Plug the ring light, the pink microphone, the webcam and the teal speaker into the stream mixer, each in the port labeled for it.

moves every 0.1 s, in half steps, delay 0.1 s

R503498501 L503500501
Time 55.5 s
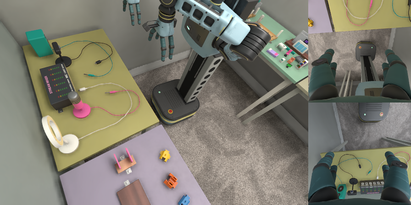C559 R488633466500600500544500410112t519434631i519566631m481566631r481434631e509591539 L525618390500600500456500590112t519566631i519434631m481434631r481566631e594577359

Re492512498
Re481532495
Re473552492
Re469562490
Re469566485
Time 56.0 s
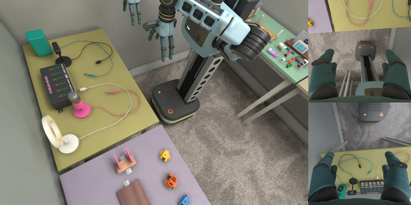C559 R488633466500600500544500410112t519434631i519566631m481566631r481434631e506597538 L525618390500600500456500590112t519566631i519434631m481434631r481566631e594577359

Re471570484
Re473568481
Re478556478
hold
hold
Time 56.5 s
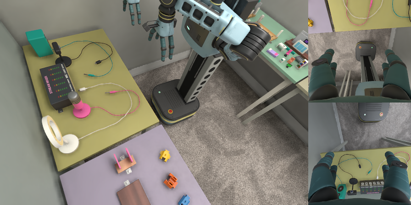C559 R488633466500600500544500410112t519434631i519566631m481566631r481434631e501607536 L525618390500600500456500590112t519566631i519434631m481434631r481566631e594577359

hold
hold
hold
B501501502
B506505510
R502500499 B513511523
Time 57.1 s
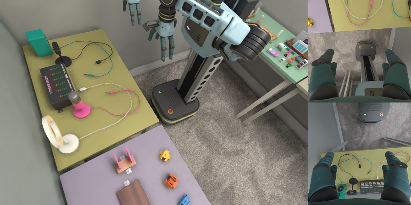C559 R488633466500600500544500410112t519434631i519566631m481566631r481434631e500609534 L525618390500600500456500590112t519566631i519434631m481434631r481566631e594577359

B521519537
B527526550
B533531561
B537535569
B539538574
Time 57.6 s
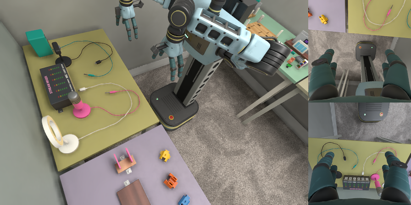C559 R484633429500600500559500419112t519434631i519566631m481566631r481434631e487609504 L533618360500600500441500581112t519566631i519434631m481434631r481566631e604578344

B540540577
B541540578
B540539575
B537536569
B532532561
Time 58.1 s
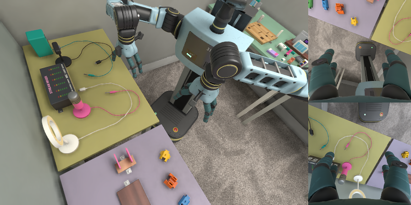C559 R491633369500600500578500438112t519434631i519566631m481566631r481434631e473609442 L557618316500600500422500562112t519566631i519434631m481434631r481566631e630577320

B527526552
B521520540
L499496507 B514512526
B506505511
hold
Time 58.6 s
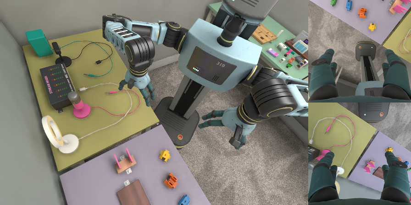C559 R503633337500600501587500451112t519434631i519566631m481566631r481434631e474609403 L576618295500600500413500550112t519566631i519434631m481434631r481566631e650577309

hold
hold
hold
hold
hold
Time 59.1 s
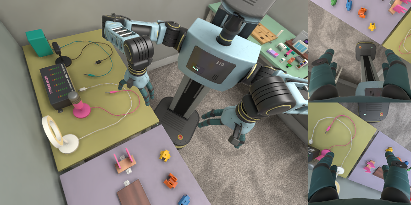C559 R502633338500600500587500450112t519434631i519566631m481566631r481434631e474609402 L575618296500600500413500550112t519566631i519434631m481434631r481566631e649577309

hold
hold
R494504510500504500500t500511500i500490500m500490500r500510500
R487512517500508500500t500512500i500488500m500488500r500512500e495498524
R471524535500514500500t500511500i500489500m500489500r500511500e490496552
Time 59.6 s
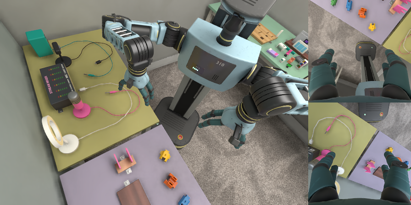C559 R502634339500600500586500450105t519440632i519561632m481561632r481439632e474609402 L575617296500600500413500550112t519566631i519434631m481434631r481566631e650577309

R457534550500520500500t500511499i500490499m500490499r500510499e488496576
R445544565500526500500t500511500i500489500m500489500r500511500e487510590
R437550572500530500500t500511500i500489500m500489500r500511500e490522595
R435552576500532500500t500512500i500489500m500489500r500511500e495526597
R435554576500534500500t500511500i500489500m500489500r500511500e501528596
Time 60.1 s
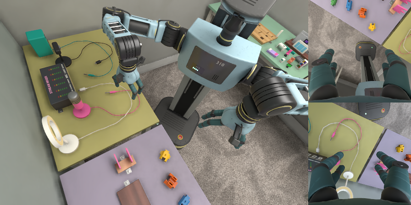C559 R491642350500600500576500435068t519459631i519543631m481543631r481457631e471612421 L575618296500600500413500550112t519566631i519434631m481434631r481566631e650577309

R435554576500534500500t500512500i500489500m500489500r500511500e506534596
R435554576500534500500t500512500i500489500m500489500r500511500e512532590
R433554577503534501500t500512500i500488500m500488500r500512500
R433554577503534501500t500506500i500488500m500488500r500512500
R433554577501532502500t500504500i500494500m500494500r500506500
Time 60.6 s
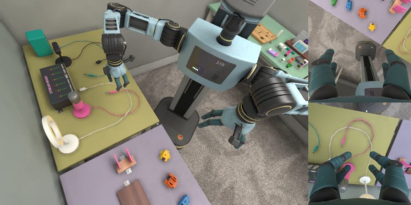C559 R479652364501600500561499421037t519476631i519529632m481529632r481471632e473617436 L575617296500600500413500550112t519566631i519434631m481434631r481566631e650577309

R435554576501532502500
R435554576501532502500t500506499i500494498m500494498r500507498
R435552576501534502500t500501500i500497500m500497500r500503500
R433554577501534502500i500498500m500498500r500502500
R433552577501534502500
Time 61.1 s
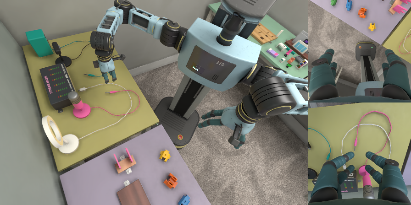C559 R465663378501600500542500409025t519480631i519521631m481521631r481479631e479620452 L575618296500600500413500550112t519566631i519434631m481434631r481566631e650577309

R433554577501534502500
R435552576500534500500
R435554576501534502500e525506536
R435552576501532502500e522506531
R433554577501532502500e519506526
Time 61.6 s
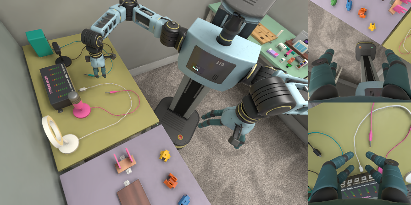C559 R451674393501600500520500402026t519479631i519521631m481521631r481479631e485621461 L575618296500600500413500550112t519566631i519434631m481434631r481566631e649577309

R435552576501532502500e515506519 Le498500501
R437550575501532502500
R442546567499530503500
R454538556499524503500
R467526539501518502500
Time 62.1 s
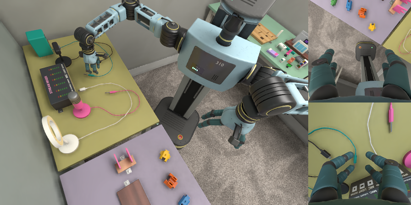C559 R438685408501600500498500400026t519479631i519521631m481521631r481479631e488622465 L575617296500600500413500550112t519566631i519434631m481434631r481566631e649578309

R481514524501510502500
R492506511
hold
hold
hold
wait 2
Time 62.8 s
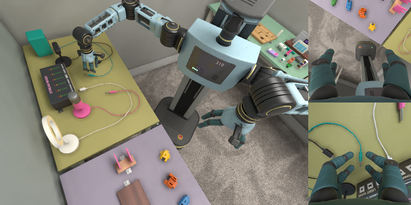C559 R435688412500600500492500400026t519479631i519521631m481521631r481479631e488622465 L575618296500600500413500550112t519566631i519434631m481434631r481566631e649578309

R504496500
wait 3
R503508501499502498500t500504500i500496500m500496500r500504500
R502522499500502496500t500506498i500491497m500491497r500509497
R503546496500504491500t500503500i500497500m500497500r500503500
R502562495499504489500t500507498i500489497m500489497r500511497
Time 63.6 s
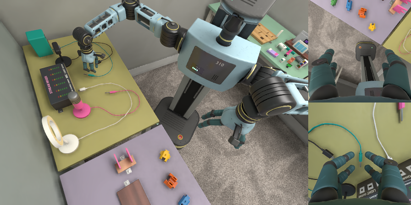C559 R435689411501600500492500400020t519482631i519518631m481518631r481482631e488622465 L575618296500600500413500550112t519566631i519434631m481434631r481566631e649578309

R503564496499504489500t500499501i500502501m500502501r500498501
R502558499i500502501m500502501
R503546501499502498500
R503536501
R503524501
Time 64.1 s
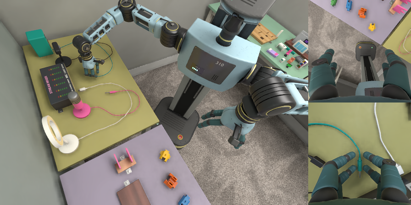C559 R435701411507600499490500401017t519483631i519516631m481516631r481484631e485623461 L575618296500600500413500550112t519566631i519434631m481434631r481566631e649578309

hold
hold
Rt500505500i500495500m500496500r500504500
hold
Rt500506500i500495500
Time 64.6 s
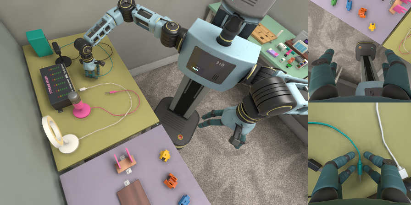C559 R435703411506600499489500401016t519484631i519516631m481516631r481483631e484623460 L575617296500600500413500550112t519566631i519434631m481434631r481566631e649578309

Rt500506500i500495500m500496500r500504500
Rt500506500i500495500m500496500r500504500
Rt500506500i500495500m500496500r500504500
Rt500506500i500495500m500501500r500502500
Rt500506500i500495500r500499500
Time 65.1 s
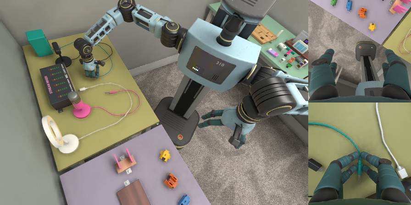C559 R435703410506600499489500401000t519493632i519509631m481513631r481486631e484623461 L575618296500600500413500550112t519566631i519434631m481434631r481566631e649578309

Rt500506499i500494499
Ri500492499r500499500
Ri500493498
Rt500515492i500480489m500484493r500516493
Rt500526484i500466476m500469482r500531482
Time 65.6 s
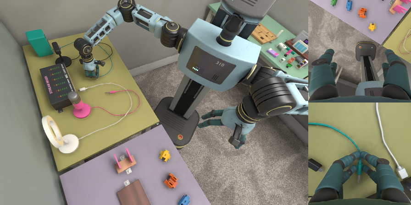C559 R435703411506600499489500401000t519494633i519508633m481514631r481486631e484623460 L575618296500600500413500550112t519566631i519434631m481434631r481566631e649578309

Rt500532476i500457463m500460471r500540471
Rr500538472
Rt500530478i500459465
hold
R503504501
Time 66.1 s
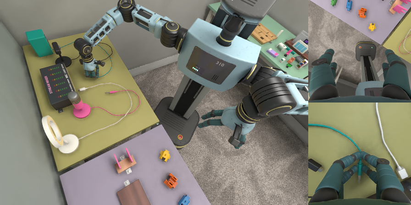C559 R435703410506600499489500401000t519498631i519507632m481512630r481489630e484623460 L575618296500600500413500550112t519566631i519434631m481434631r481566631e649578309

hold
Rm500462472
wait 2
R502494503
R502480503
R503454501
R505432493
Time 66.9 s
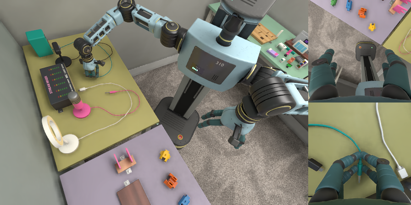C559 R435702411507600499489500401000t519498631i519507632m481512630r481489630e484623461 L575618296500600500413500550112t519566631i519434631m481434631r481566631e649578309

R508430486500498500500
R511440478500494500500
R510460474500486500500
R509476472500478500500
R511486466500468500500
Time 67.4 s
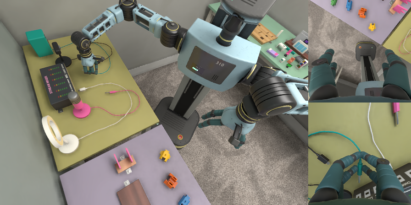C559 R436691407506600499493500400000t519498631i519507632m481512630r481489630e485622462 L575617296500600500413500550112t519566631i519434631m481434631r481566631e649578309

R515490457500460500500
R519494448500456500500
R521496440500454500500
R522498437500452500500
R521498435500452500500
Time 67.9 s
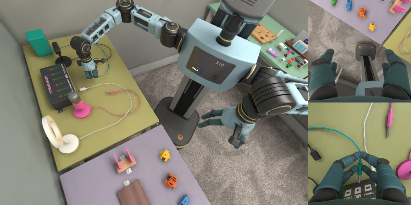C559 R439690398506600501521500402000t519498631i519507632m481512630r481489630e482622458 L575617296500600500413500550112t519566631i519434631m481434631r481566631e649578309

R518500439499454498500
R517500445499456498500
R513502458500462500500
R507504468498468501500
R499512470498480501500
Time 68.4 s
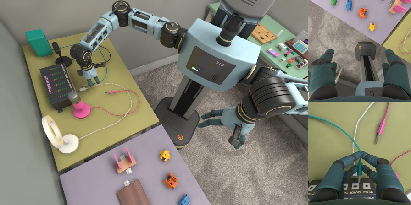C559 R442690386506600504551500414000t519498631i519507632m481512630r481489630e478623449 L575618296500600500413500550112t519566631i519434631m481434631r481566631e649578309

R492520465
R486526467
R485524474e484502463
R489516485e489500476
Re493498488
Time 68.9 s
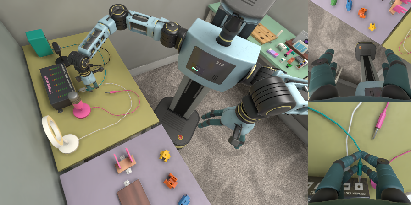C559 R440695381506600504555499416000t519498631i519507632m481512630r481489630e475624444 L575618296500600500413500550112t519566631i519434631m481434631r481566631e649578309

hold
hold
hold
hold
R495498498502498499500
R490498494
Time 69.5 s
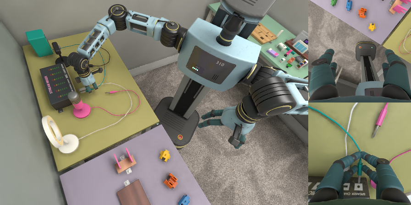C559 R439695380506600503555499416000t519498631i519507632m481512630r481489630e475623443 L575618296500600500413500550112t519566631i519434631m481434631r481566631e650577309

R484498493503498496500
R482498489
R481496490502498499500
R481496490
R480496488
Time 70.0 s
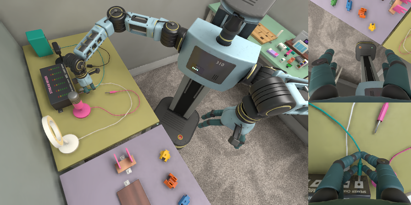C559 R436695379508600505556499417000t519498631i519507632m481512630r481489630e474624439 L575618296500600500413500550112t519566631i519434631m481434631r481566631e650577309

R478498485
R474498482
R471498482e490494462
R471498482e494498460
R469498481e493498458
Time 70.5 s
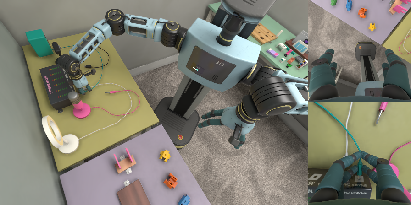C559 R431695376508600505556500417000t519498631i519507632m481512630r481489630e472624433 L575617296500600500413500550112t519566631i519434631m481434631r481566631e650577309

R469498481t500529479
R471500482
hold
hold
R488500495
